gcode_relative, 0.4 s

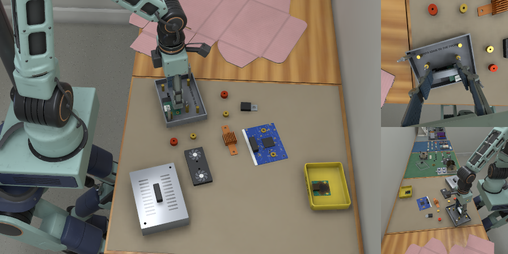R 313 171 47, 1 -2 -100, 30 -95 2, 60. Base. Camera 417 -712 1176, -4 56 -82, 100 6 -1

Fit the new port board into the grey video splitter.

G91 G1 X-0.2 Y0.0 Z19.9 A0.0 B0.0 C0.0 S50.6
